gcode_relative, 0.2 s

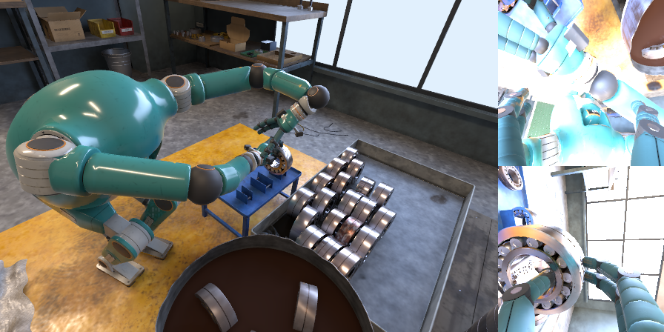R 514 398 539, 28 95 -15, 4 15 99, 28, tips 0 -36 146, 12 9 142, -12 9 143. L 483 249 640, -65 -31 -70, 43 -90 0, 126, tips 0 82 141, 12 -81 143, -12 -81 143. Base. Camera 709 -500 1114, -27 76 -60, 93 37 5

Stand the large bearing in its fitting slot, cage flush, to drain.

T1 G91 G1 X0.0 Y0.0 Z0.0 A0.0 B0.0 C0.0 S12.7
T2 G91 G1 X0.0 Y0.0 Z0.0 A0.0 B0.0 C0.0 S126.0
M100 (base) -31.0 31.7 -1.2
